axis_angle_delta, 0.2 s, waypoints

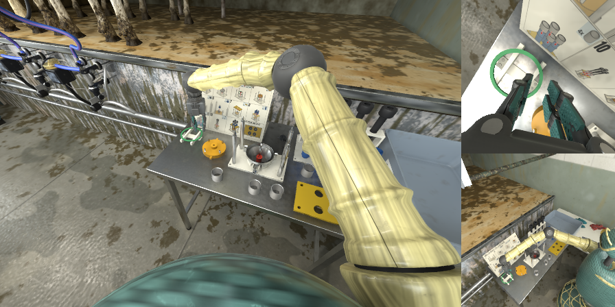R 851 239 71, 0 -1 -100, 13 -99 1, 31. Camera 131 8 623, 70 7 -71, 10 -100 0

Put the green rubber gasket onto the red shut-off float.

position: 0.0 0.0 -0.5; rotation: 0.31 -0.68 0.67 0.3
